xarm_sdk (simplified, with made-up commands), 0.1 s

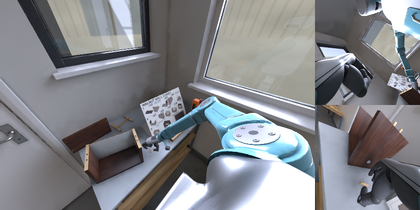R 422 -309 799, 1 14 -99, 81 58 9, 25, tips 16 19 107, 16 74 107, 6 44 74. L 355 161 1192, 27 -81 -51, -3 52 -85, 0, tips 21 -44 80, 17 -48 124, 6 -44 74. Base. Head -44 37. Camera 98 -61 1491, 58 -56 -59, -70 -72 0
right.set_servo_cartesian([422.2, -308.9, 798.6, 174.7, -6.4, 126.0])
right.set_gripper_position(218)
right.move_thumb(16.3, 19.4, 106.7)
right.move_index(16.5, 74.2, 107.3)
right.move_middle(6.2, 43.9, 73.7)
left.set_servo_cartesian([355.4, 160.9, 1192.5, -121.0, 7.0, -165.6])
left.set_gripper_position(0)
left.move_thumb(20.8, -44.0, 80.2)
left.move_index(17.2, -47.7, 124.5)
left.move_middle(6.3, -43.6, 74.4)
base.move(0.0, 0.0, 0.0)
head.move(-44.3, 36.5)

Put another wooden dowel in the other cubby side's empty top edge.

right.set_servo_cartesian([421.9, -308.2, 798.5, 176.6, -4.7, 131.3])
right.move_thumb(15.8, 18.8, 106.7)
right.move_middle(6.2, 44.1, 73.0)
left.set_servo_cartesian([355.4, 161.0, 1192.4, -121.0, 7.0, -165.6])
left.move_thumb(20.7, -44.1, 80.3)
left.move_index(17.1, -47.6, 124.4)
left.move_middle(6.2, -43.8, 74.4)
base.move(0.0, 0.1, 0.0)
head.move(-44.1, 36.6)
